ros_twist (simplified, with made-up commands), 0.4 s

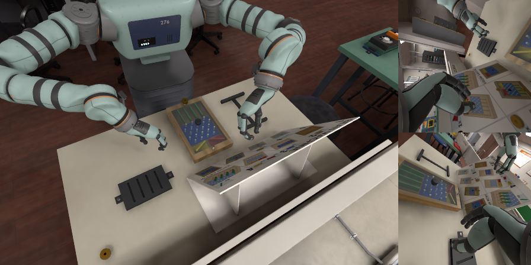R 524 -124 104, -1 1 -100, 55 84 0, 38, tips 13 14 105, 17 64 106, 3 65 106. L 650 124 225, 46 12 -88, -26 96 0, 14, tips 12 -26 105, 18 -52 105, 4 -52 105. Base. Camera 868 -126 653, -51 23 -83, 35 93 4

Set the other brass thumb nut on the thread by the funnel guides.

right_twist: {linear: {x: 0.180, y: -0.154, z: -0.001}, angular: {x: 0.00, y: 0.00, z: -0.68}}
right_gripper: {position: 0.038}
right_thumb: {thumb_x: 0.000, thumb_y: 0.000, thumb_z: 0.000}
right_index: {index_x: 0.000, index_y: 0.000, index_z: 0.000}
right_middle: {middle_x: 0.000, middle_y: 0.000, middle_z: 0.000}
left_twist: {linear: {x: 0.000, y: -0.001, z: 0.000}, angular: {x: 0.00, y: 0.00, z: 0.00}}
left_gripper: {position: 0.013}
left_thumb: {thumb_x: 0.000, thumb_y: 0.000, thumb_z: 0.000}
left_index: {index_x: 0.000, index_y: 0.000, index_z: 0.000}
left_middle: {middle_x: 0.000, middle_y: 0.000, middle_z: 0.000}
cmd_vel: {linear: {x: 0.000, y: 0.000}, angular: {z: 0.000}}
